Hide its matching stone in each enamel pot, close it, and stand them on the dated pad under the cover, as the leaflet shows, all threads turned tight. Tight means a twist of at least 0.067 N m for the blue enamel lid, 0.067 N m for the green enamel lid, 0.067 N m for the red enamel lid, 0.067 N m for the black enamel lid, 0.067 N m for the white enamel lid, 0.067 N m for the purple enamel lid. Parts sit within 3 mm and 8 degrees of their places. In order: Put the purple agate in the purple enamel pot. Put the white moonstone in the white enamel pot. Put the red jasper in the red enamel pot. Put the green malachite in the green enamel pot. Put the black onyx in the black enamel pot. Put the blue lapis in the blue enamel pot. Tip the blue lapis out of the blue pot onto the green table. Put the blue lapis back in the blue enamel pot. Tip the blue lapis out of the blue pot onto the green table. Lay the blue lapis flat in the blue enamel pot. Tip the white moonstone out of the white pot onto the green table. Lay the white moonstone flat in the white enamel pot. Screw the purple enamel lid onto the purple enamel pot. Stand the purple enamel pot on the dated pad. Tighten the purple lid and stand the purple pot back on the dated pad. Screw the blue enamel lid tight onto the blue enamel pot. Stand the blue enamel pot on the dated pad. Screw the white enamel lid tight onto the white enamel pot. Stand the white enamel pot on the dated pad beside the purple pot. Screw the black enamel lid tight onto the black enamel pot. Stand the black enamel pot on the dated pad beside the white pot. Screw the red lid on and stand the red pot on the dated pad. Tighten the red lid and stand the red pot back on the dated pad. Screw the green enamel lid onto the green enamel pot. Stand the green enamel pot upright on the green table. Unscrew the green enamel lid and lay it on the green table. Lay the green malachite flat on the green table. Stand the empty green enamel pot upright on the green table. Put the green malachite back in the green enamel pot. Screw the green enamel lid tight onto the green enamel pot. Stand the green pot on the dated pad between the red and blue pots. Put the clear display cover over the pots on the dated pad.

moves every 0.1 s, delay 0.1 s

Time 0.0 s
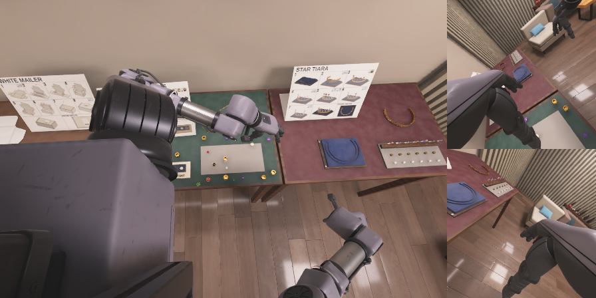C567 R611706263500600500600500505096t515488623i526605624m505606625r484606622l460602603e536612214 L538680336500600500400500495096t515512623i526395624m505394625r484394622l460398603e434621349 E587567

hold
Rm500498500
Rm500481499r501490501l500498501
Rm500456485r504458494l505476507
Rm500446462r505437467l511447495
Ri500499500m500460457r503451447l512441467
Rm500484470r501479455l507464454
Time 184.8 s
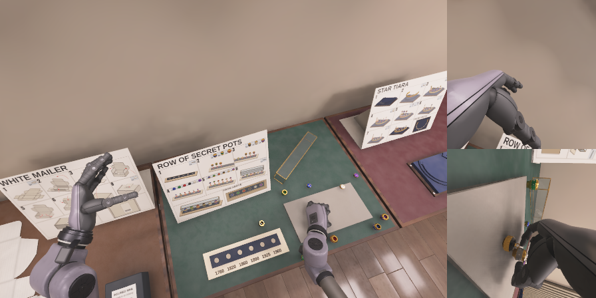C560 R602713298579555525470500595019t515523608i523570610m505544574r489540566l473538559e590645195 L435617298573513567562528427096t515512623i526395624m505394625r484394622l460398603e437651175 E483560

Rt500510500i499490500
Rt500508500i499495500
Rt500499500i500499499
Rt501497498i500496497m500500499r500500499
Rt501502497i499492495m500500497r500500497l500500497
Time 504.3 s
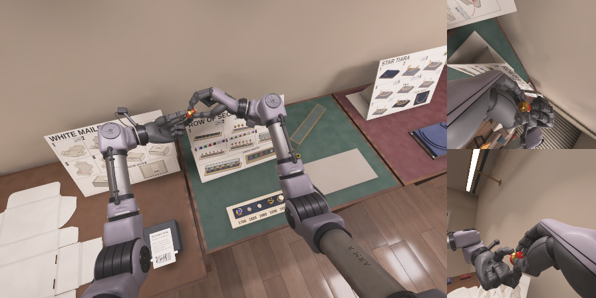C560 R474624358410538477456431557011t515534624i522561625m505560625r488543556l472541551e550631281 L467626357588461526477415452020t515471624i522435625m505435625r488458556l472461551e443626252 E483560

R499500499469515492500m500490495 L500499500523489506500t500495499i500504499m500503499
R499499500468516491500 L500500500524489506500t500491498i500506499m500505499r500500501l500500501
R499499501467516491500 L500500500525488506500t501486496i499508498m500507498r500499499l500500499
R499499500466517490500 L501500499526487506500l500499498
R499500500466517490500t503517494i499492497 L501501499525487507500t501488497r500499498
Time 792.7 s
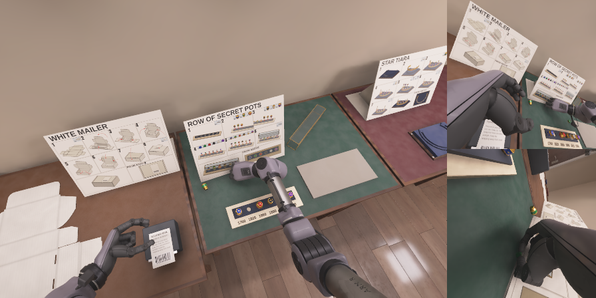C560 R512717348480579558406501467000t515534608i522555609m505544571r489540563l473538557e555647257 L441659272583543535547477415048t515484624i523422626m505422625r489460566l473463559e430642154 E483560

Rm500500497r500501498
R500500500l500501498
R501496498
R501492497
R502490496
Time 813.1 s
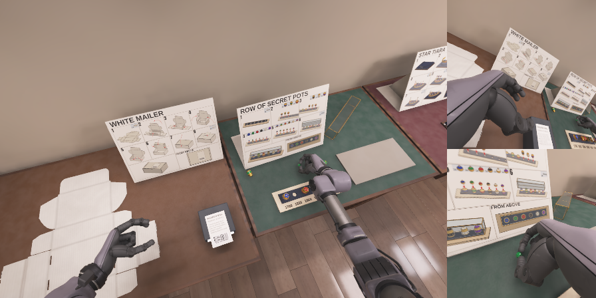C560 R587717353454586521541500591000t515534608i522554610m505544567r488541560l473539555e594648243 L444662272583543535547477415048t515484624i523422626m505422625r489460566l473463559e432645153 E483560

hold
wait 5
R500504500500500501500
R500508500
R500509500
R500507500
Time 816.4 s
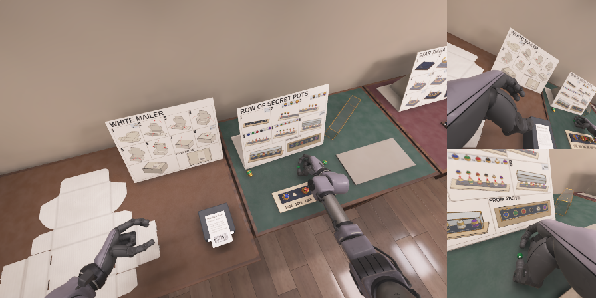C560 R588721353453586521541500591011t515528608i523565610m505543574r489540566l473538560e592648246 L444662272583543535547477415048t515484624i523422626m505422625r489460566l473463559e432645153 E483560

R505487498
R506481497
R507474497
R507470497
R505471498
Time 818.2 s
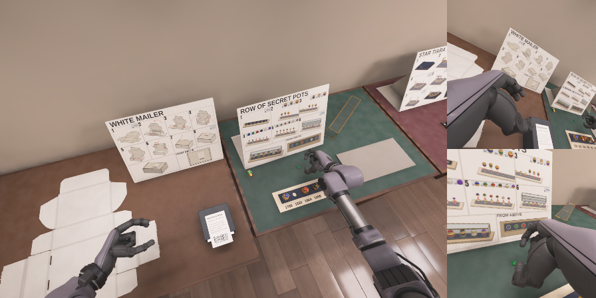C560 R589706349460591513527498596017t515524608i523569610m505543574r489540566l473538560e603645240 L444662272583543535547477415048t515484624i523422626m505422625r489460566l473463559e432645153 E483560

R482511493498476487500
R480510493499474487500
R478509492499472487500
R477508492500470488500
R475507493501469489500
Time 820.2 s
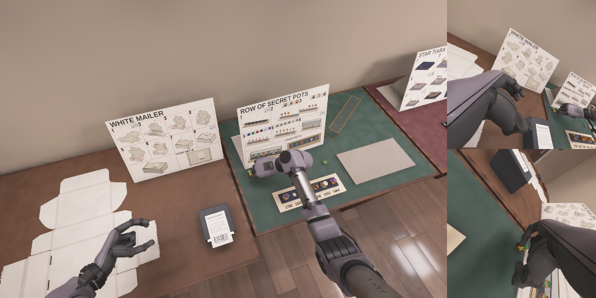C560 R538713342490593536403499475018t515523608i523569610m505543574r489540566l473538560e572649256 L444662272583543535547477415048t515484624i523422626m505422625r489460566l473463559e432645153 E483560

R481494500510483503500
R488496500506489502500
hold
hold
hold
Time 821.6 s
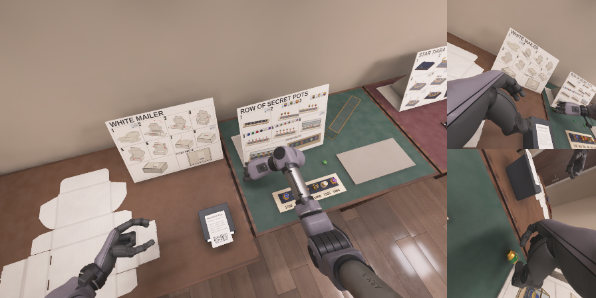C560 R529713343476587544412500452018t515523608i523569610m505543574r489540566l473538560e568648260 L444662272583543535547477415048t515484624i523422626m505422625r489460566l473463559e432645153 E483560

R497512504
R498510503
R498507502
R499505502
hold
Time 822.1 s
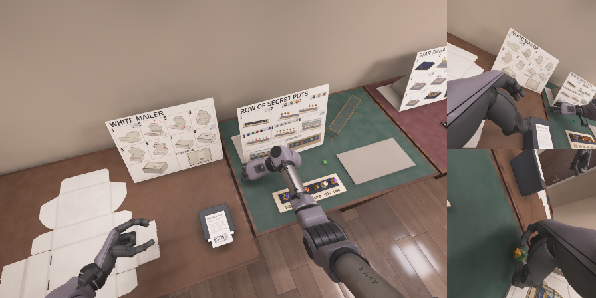C560 R528718345476587543413500451018t515523608i523569610m505543574r489540566l473538560e565646264 L444662272583543535547477415048t515484624i523422626m505422625r489460566l473463559e432645153 E483560

hold
hold
hold
Rt500503500i499496500
Rt500507500i499493500
Rt500510500i499495500
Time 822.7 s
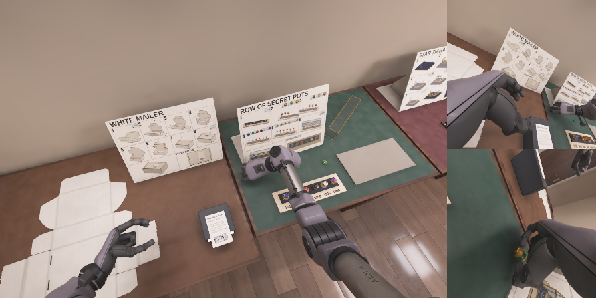C560 R528719345476587543413500451017t515524608i523568610m505543574r489540566l473538560e565646265 L444662272583543535547477415048t515484624i523422626m505422625r489460566l473463559e432645153 E483560

Ri499495500
Rt500497500i500499499
Rt501497498i500495497m500500499r500500499l500500499
Rt501502497i499492496m500500497r500500497l500500497
Rt501508497i499490496
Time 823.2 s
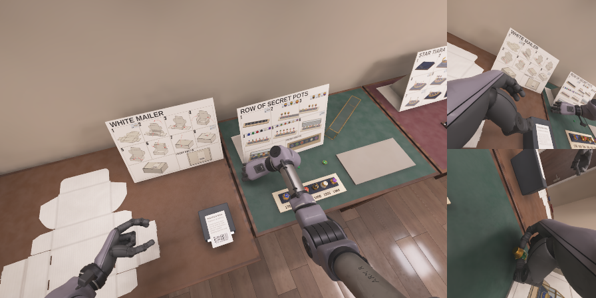C560 R528719345476587543413500451009t515528608i522562609m505543574r489540566l473538559e565646265 L444662272583543535547477415048t515484624i523422626m505422625r489460566l473463559e432645153 E483560

Rm500500497r500500497l500500498
Rt501510497i499491496m500500497r500500497l500500498
Rt502508498i500493498m500500497l500500498
Rt502505499i500496499m500500497r500500497l500500498
Rm500500497l500501498
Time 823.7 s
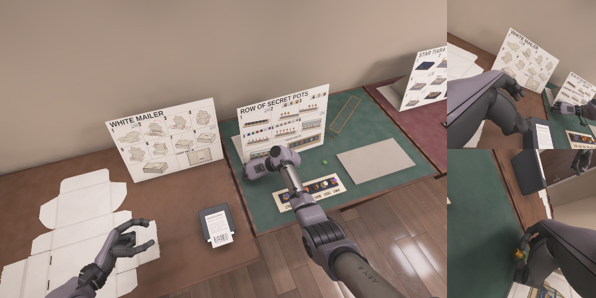C560 R528719345476587543413500451008t515528608i522560609m505544569r489540561l473538555e565646265 L444662272583543535547477415048t515484624i523422626m505422625r489460566l473463559e432645153 E483560

R500498499t501507497i499494497m500500497r500501497l500501498
R501494497t501508497m500500497l500501498
R501491496i499493496l500501498
R502490495m500501498r500501499
R503489495500502500500l500501499
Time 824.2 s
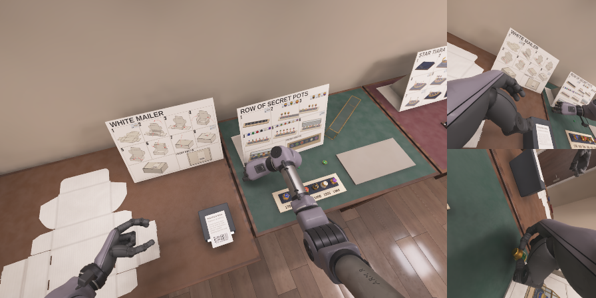C560 R528716344476587543413500451008t515528609i522560610m505544564r488541557l472539552e566647262 L444662272583543535547477415048t515484624i523422626m505422625r489460566l473463559e432645153 E483560

R505490495500505500500m500501499r500501499
R506492496500508500500
R508493497500510500500
R509495498500510500500
R509497498500510500500
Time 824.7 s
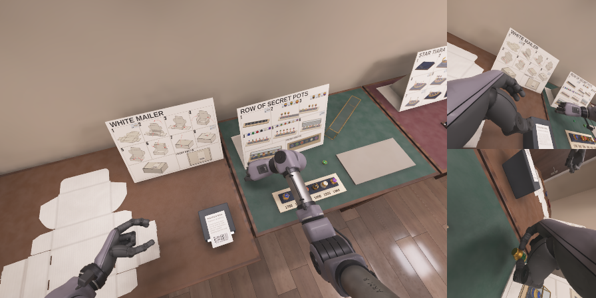C560 R531712342481587546408500460009t515528609i522560610m505545563r488542556l472540551e570650255 L444662272583543535547477415048t515484624i523422626m505422625r489460566l473463559e432645153 E483560

R509498499501511501500
R509499499501511501500
R509499500500510500500
R508499500500510500500
R508500500500511500500
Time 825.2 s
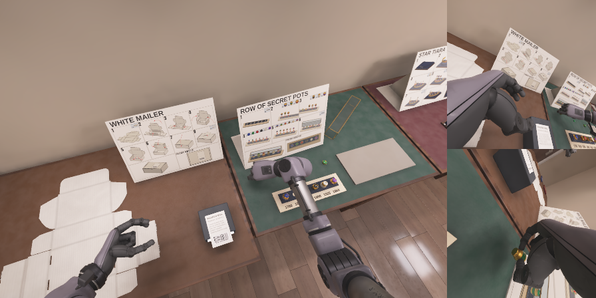C560 R536711342489587549402500478009t515528609i522560610m505545563r488542556l472540551e574652249 L444662272583543535547477415048t515484624i523422626m505422625r489460566l473463559e432645153 E483560

R509500499500512500500
R509500500500512500500
R509499500501512500500
R508500500501513500500
R508500500500513500500
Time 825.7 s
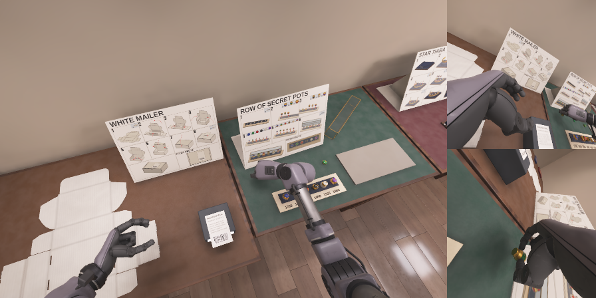C560 R541711342499587550400500498009t515528609i522560610m505545563r488542556l472540551e576653243 L444662272583543535547477415048t515484624i523422626m505422625r489460566l473463559e432645153 E483560

R508500500500513500500
R509499500500512500500
R509500500500512499500
R509500500500513499500
R508499500500513500500
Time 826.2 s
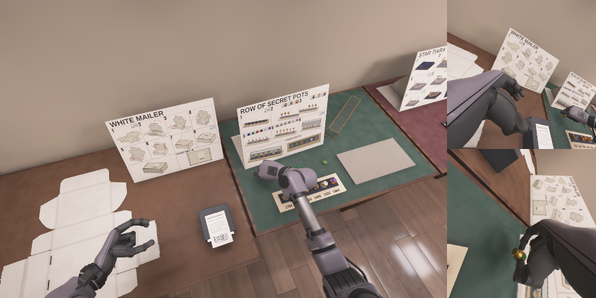C560 R546711342510587548402500521009t515528609i522560610m505545563r488542556l472540551e576654237 L444662272583543535547477415048t515484624i523422626m505422625r489460566l473463559e432645153 E483560

R508499500501513500500
R509500500501512500500
R509501500500512500500t502509496i499491495r500501500
R509500501500512499500
R508501502500512499500t502511496i499490495
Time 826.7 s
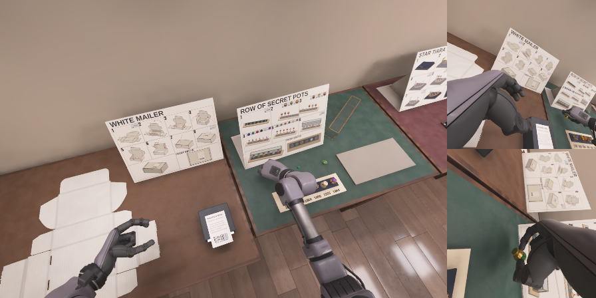C560 R551711342521587545409500542009t515528609i522560610m505545563r488543556l472540551e574655233 L444662272583543535547477415048t515484624i523422626m505422625r489460566l473463559e432645153 E483560

R508501501500511500500i499489494
R508501501500511500500t502512496
R509501501500511500500
R508503502500510499500
R509504503500510499500t502510496i499490495
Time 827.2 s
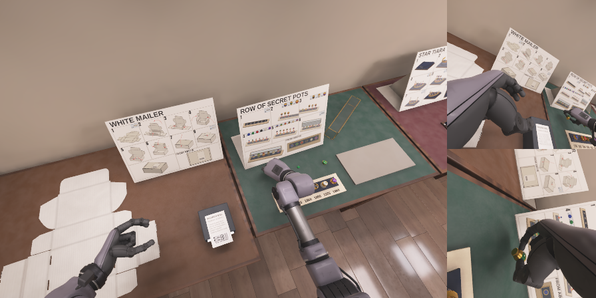C560 R556711342529587540420500560009t515528609i522559610m505545563r488543556l472540551e571656232 L444662272583543535547477415048t515484624i523422626m505422625r489460566l473463559e432645153 E483560

R509504503501510500500t502507497i500493496
R509505504501510500500t502506498i500494497
R508507504500510500500
R506506504500508500500
Rm500500501
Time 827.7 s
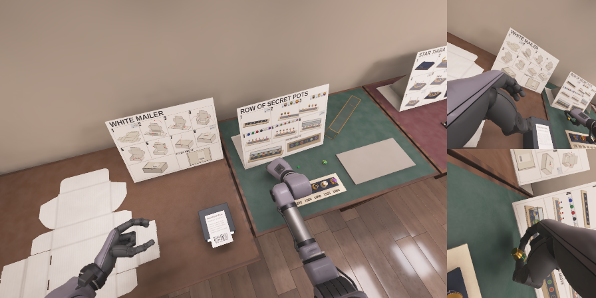C560 R561714344536587534432500573009t516528609i522559610m505545563r488543556l472540551e569656233 L444662272583543535547477415048t515484624i523422626m505422625r489460566l473463559e432645153 E483560

hold
hold
hold
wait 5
R499503501
R498506501
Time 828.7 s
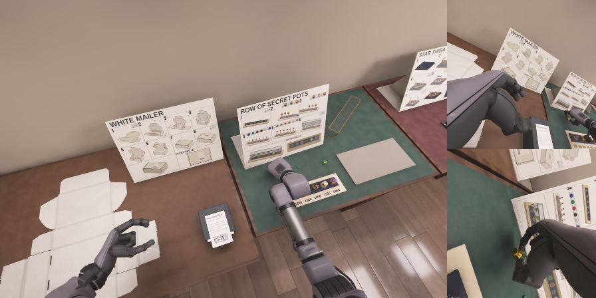C560 R561714344537587533434500575009t516528609i522559610m505545564r488543556l472540551e569656233 L444662272583543535547477415048t515484624i523422626m505422625r489460566l473463559e432645153 E483560

R497508501
R498507501
R500506501
R500504501
hold
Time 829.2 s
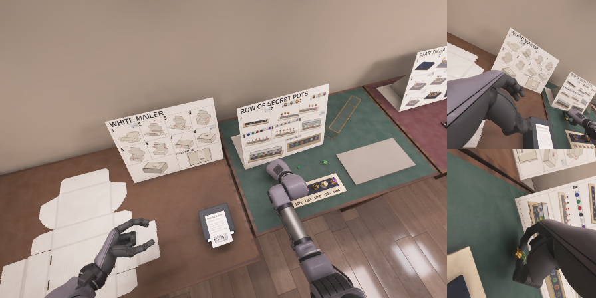C560 R561718345537587533434500575009t516528609i522559610m505545564r488543556l472540551e568656234 L444662272583543535547477415048t515484624i523422626m505422625r489460566l473463559e432645153 E483560

R500501500
hold
hold
Rt500503499i500497499
Rt500500501i500499500
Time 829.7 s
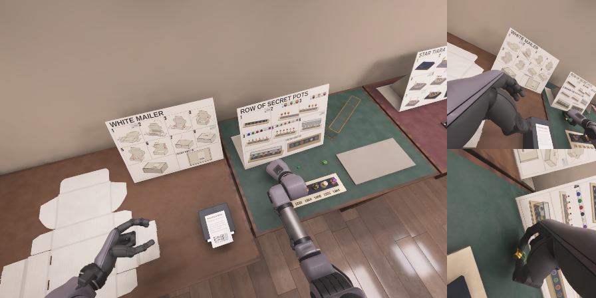C560 R561719345537587533434500575009t516528609i522559610m505545564r488543556l472540551e568656235 L444662272583543535547477415048t515484624i523422626m505422625r489460566l473463559e432645153 E483560

Rt500499500i500501500
hold
Rt500498500i500502500
Rt500498500i500502500
Rt500495500i500506500m500499502r500499502l500499502
Rt500494500i501508499m500499505r500498506l500499504
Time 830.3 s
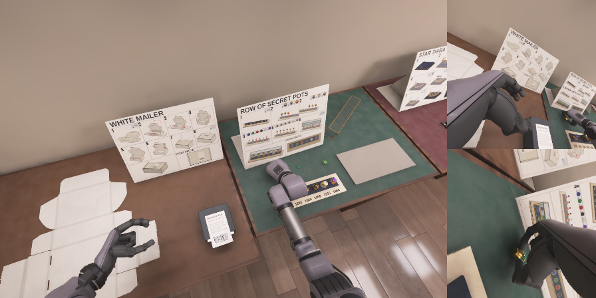C560 R561719345537587533434500575013t515526609i522562610m505545564r488543556l472540551e568656235 L444662272583543535547477415048t515484624i523422626m505422625r489460566l473463559e432645153 E483560

Rt500497499m500500506r500497507l501498505
Rt500500499m500500506r500498506l500498505
Rt500502499i500501500m500500505r500499504l500499504
hold
Rm500500502r500500502
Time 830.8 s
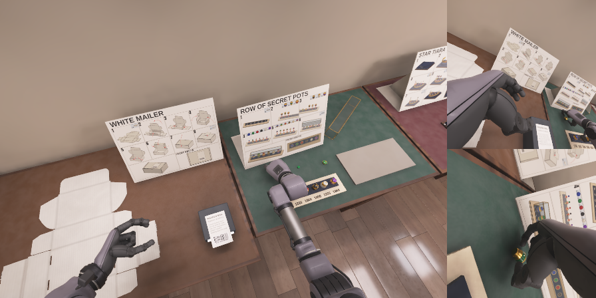C560 R561719345537587533434500575019t515523608i523569609m505544573r489540565l473538559e568656235 L444662272583543535547477415048t515484624i523422626m505422625r489460566l473463559e432645153 E483560

Rl500500501
hold
R499499499
R498496499
R497490497
R496484496
R495481495
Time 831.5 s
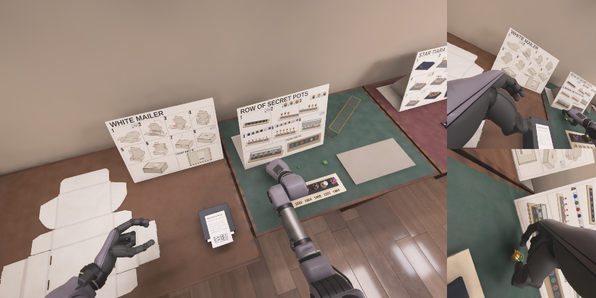C560 R560716344537587533434500575018t515523608i523569609m505544574r489540566l473538560e567656234 L444662272583543535547477415048t515484624i523422626m505422625r489460566l473463559e432645153 E483560

R495481496
R497486498
R499493499
hold
hold
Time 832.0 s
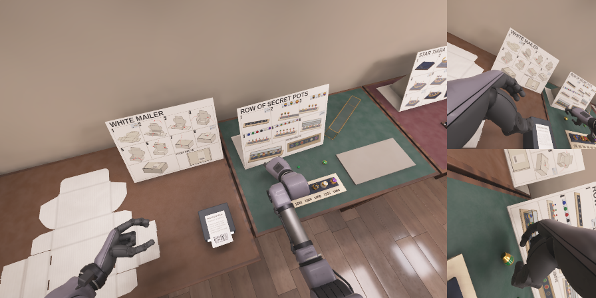C560 R558709342537587533434500575018t515523608i523569609m505544574r489540566l473538560e567656231 L444662272583543535547477415048t515484624i523422626m505422625r489460566l473463559e432645153 E483560

hold
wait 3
R502500502493500503500
R505499504487500506500
R508496507483499509500
R509496505480499512500
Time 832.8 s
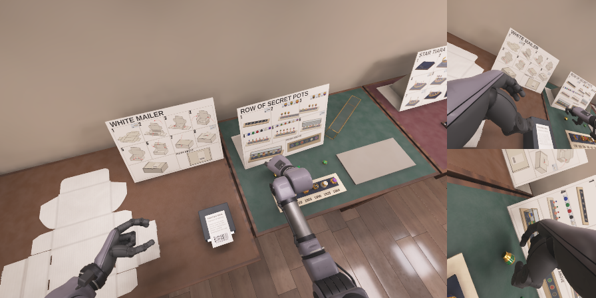C560 R560709343531593520433506574018t515523608i523569609m505544574r489540566l473538560e571655238 L444662272583543535547477415048t515484624i523422626m505422625r489460566l473463559e432645153 E483560

R508497503479499515500
R507499502479499517500
R507502502480499518500
R506505503481499520500
R504507504484499521500
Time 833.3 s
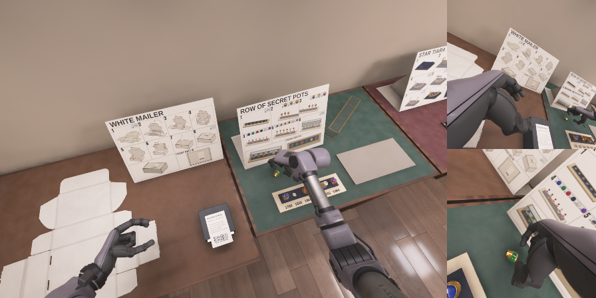C560 R562710343502599485429512569018t515523608i523569609m505544574r489540566l473538560e583648255 L444662272583543535547477415048t515484624i523422626m505422625r489460566l473463559e432645153 E483560

R503508506487500521500
R502506507490500520500
R502503507493500517500
R501501505497501511500
hold
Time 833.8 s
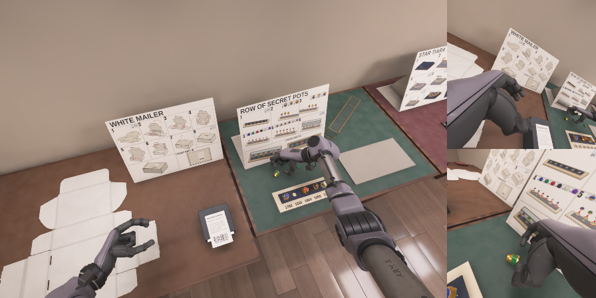C560 R562712346474592470426501568018t515523608i523569609m505544574r489540566l473538560e585639270 L444662272583543535547477415048t515484624i523422626m505422625r489460566l473463559e432645153 E483560

hold
hold
hold
hold
hold
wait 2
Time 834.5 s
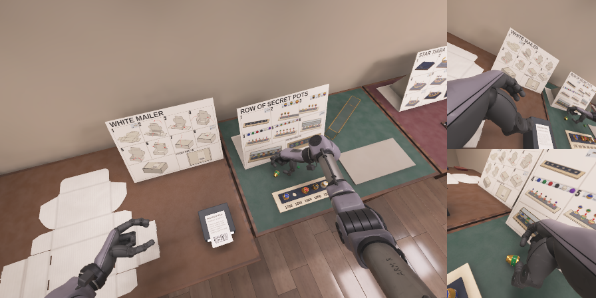C560 R562712346472591470427500568018t515523608i523569609m505544574r489540566l473538560e585638271 L444662272583543535547477415048t515484624i523422626m505422625r489460566l473463559e432645153 E483560

R500504500500499500500
R499509499
R497512498499499500500
R497513497
R498512498
R498510498
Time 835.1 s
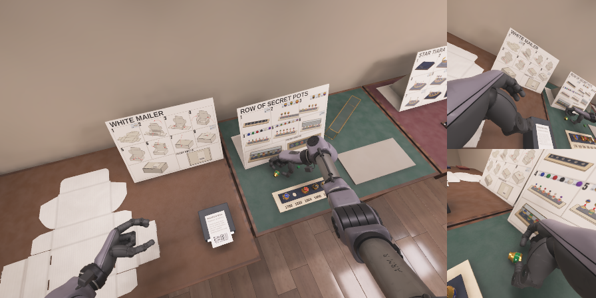C560 R561716345472591469426500567018t515523608i523569609m505544574r489540566l473538560e582636275 L444662272583543535547477415048t515484624i523422626m505422625r489460566l473463559e432645153 E483560

R498507498
R499505498
hold
R500501500
hold
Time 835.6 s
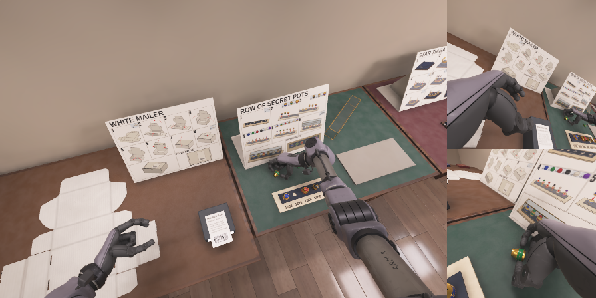C560 R560720344472591469426500567018t515523608i523569609m505544574r489540566l473538560e580636276 L444662272583543535547477415048t515484624i523422626m505422625r489460566l473463559e432645153 E483560

hold
Rt500501500i500499500
Rt500505500i500495500
Rt500508500i499492500
Rt500510500i500495500
Rt500507500i500495500
Rt500495500i500499500
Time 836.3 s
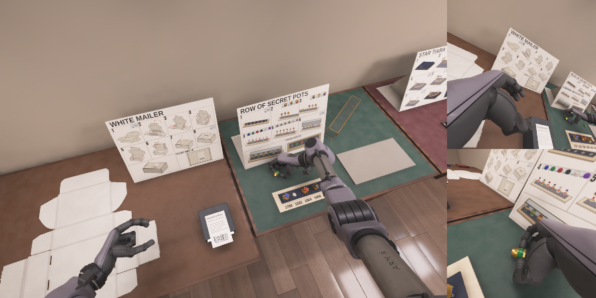C560 R560720344472591469426500567008t515530608i522563610m505544574r489540566l473538560e580636276 L444662272583543535547477415048t515484624i523422626m505422625r489460566l473463559e432645153 E483560

Rt501497498i500495497m500500499r500500498l500500499
Rt501502497i499492496m500500497r500500497l500500497
Rt501506497r500500497
Rt501508498i500492497m500500497r500500497l500500497
Rt501506499i500494498m500500497r500500497l500500498
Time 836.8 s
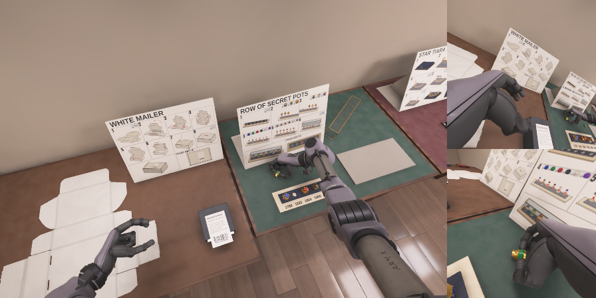C560 R560720344472591469426500567008t516528607i522560608m505544571r489540563l473538557e580636276 L444662272583543535547477415048t515484624i523422626m505422625r489460566l473463559e432645153 E483560

Rt501504500i500496499m500500497r500500497l500500498
Rm500500497r500500497l500500498
R500500500t500504499m500500497r500501497l500501498
R500497500m500500497l500501498
R500493500
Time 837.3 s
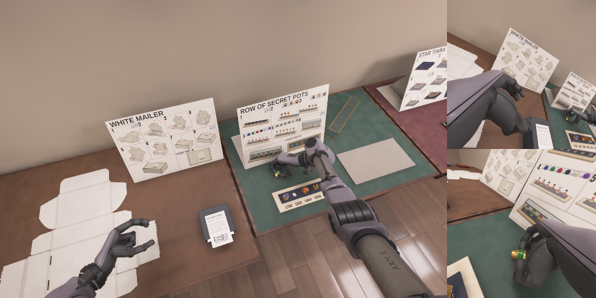C560 R560720344472591469426500567008t516529608i522560609m505544567r489540559l473538554e580636276 L444662272583543535547477415048t515484624i523422626m505422625r489460566l473463559e432645153 E483560

R500488500m500501498r500501499l500501499
R500483500
R500478500
R500477500501499500500
R499486499507496499500
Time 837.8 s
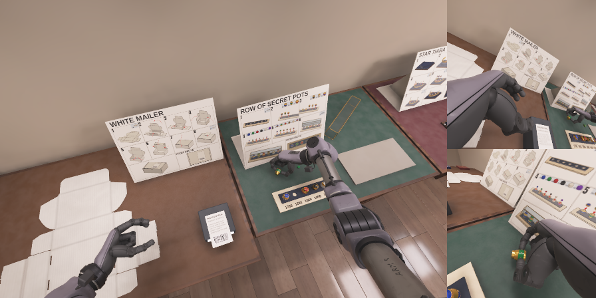C560 R560713344473591469426501567008t515529608i522560610m505545564r488542557l472539552e584639270 L444662272583543535547477415048t515484624i523422626m505422625r489460566l473463559e432645153 E483560

R498499499513493498500i499495498r500501499l500501499
R498506498518490497500t501504499
R498507499521488496500
R498506499523488495500
R498506498525487494500t501505498i499494496m500500499
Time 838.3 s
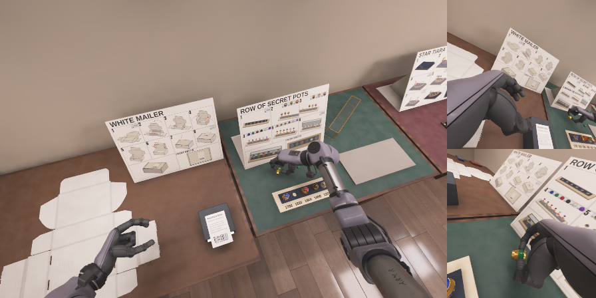C560 R560711344480597488418490556008t515529608i522559610m505545564r488543556l472540551e588643262 L444662272583543535547477415048t515484624i523422626m505422625r489460566l473463559e432645153 E483560

R498506497527487493500t501506498
R498505498527487493500t501507497i499492495
R498504498527487492500t502509497
R498503497527487490500i499491494
R498502496526489490500
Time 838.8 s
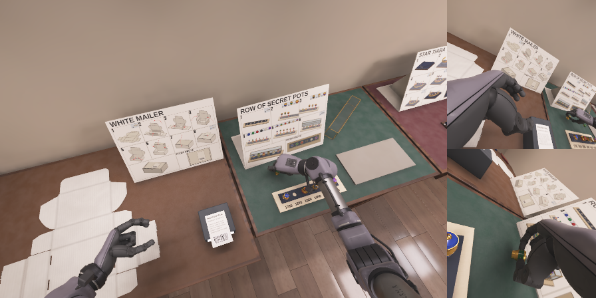C560 R559714345490595531406481527008t515529608i522559609m505545563r488543556l472540551e591647250 L444662272583543535547477415048t515484624i523422626m505422625r489460566l473463559e432645153 E483560

R498500495525490490500t501511496i499489494
R499499495524490490500
R499498495522491490500t501510497i499491496
R499497496520493490500t502511496i499490494
R499497496517495491500t502507498i499492496
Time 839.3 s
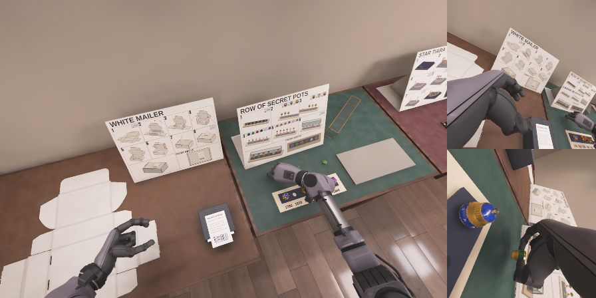C560 R559713344496574567400492503008t515529608i522559610m505545563r488543556l472540551e593649238 L444662272583543535547477415048t515484624i523422626m505422625r489460566l473463559e432645153 E483560

R500498497510497495500t502505499i500494497
hold
Rt501505498
R500501500500500500500
hold
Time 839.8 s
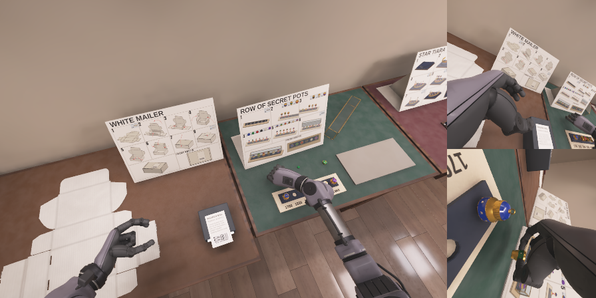C560 R559712344498562578400501497008t515529609i522559610m505545563r488543556l472540551e593650233 L444662272583543535547477415048t515484624i523422626m505422625r489460566l473463559e432645153 E483560

hold
hold
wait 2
R499505500502500501500
R498510501504500502500
R497510500504500502500
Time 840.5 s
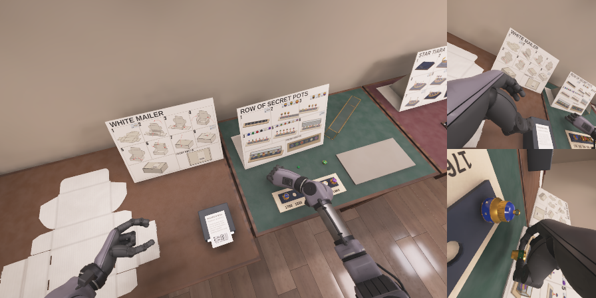C560 R558713343498561579400500497008t515529609i522559610m505545563r488543556l472540551e593650234 L444662272583543535547477415048t515484624i523422626m505422625r489460566l473463559e432645153 E483560

R498508500
R500506500
R500504501
R500503501
hold
